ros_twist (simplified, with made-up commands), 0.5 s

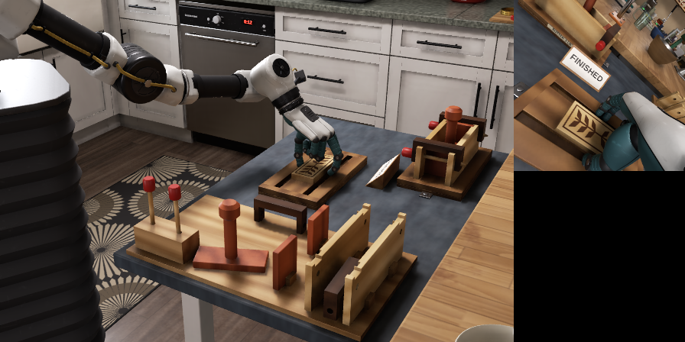R 630 -212 35, -2 -2 -100, 52 -85 0, 62, tips 15 10 125, 24 87 125, 6 87 126, -10 41 62, -22 39 56. Base. Camera -92 -1276 638, 43 79 -43, 88 -48 -1

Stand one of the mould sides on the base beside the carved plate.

twist: {linear: {x: -0.001, y: 0.001, z: 0.043}, angular: {x: 0.00, y: 0.00, z: 0.00}}
gripper: {position: 0.066}
thumb: {thumb_x: 0.000, thumb_y: 0.002, thumb_z: 0.000}
index: {index_x: 0.000, index_y: 0.000, index_z: 0.000}
middle: {middle_x: 0.000, middle_y: 0.000, middle_z: 0.000}
ring: {ring_x: 0.000, ring_y: 0.000, ring_z: 0.005}
little: {little_x: 0.002, little_y: 0.000, little_z: 0.008}
cmd_vel: {linear: {x: 0.000, y: 0.000}, angular: {z: 0.000}}
